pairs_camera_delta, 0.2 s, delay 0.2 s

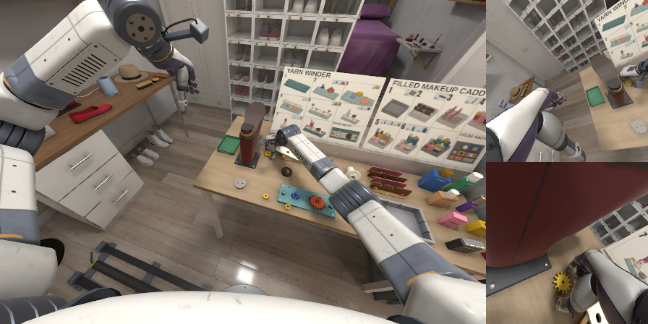R 136 -48 845, 0 67 75, -28 -72 64, 34, tips 15 13 124, 15 80 125, 6 44 74, -10 40 67, -22 39 60. L -154 -183 468, 0 67 74, -7 74 -67, 96, tips 15 12 123, 21 -106 124, 4 -106 125, -13 -107 122, -28 -104 102. Base. Camera 611, 0 -67 -74

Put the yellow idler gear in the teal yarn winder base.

R: position x=+0 y=+0 z=+0 grip=-8 thumb thumb_x=+0 thumb_y=+6 thumb_z=+0 index index_x=+0 index_y=-5 index_z=+0 middle middle_x=+0 middle_y=+0 middle_z=+0 ring ring_x=+0 ring_y=+0 ring_z=+0 little little_x=+0 little_y=+0 little_z=+0 | L: position x=+0 y=+0 z=+0 | base forward=+0 left=+0 turn_left=+0.0
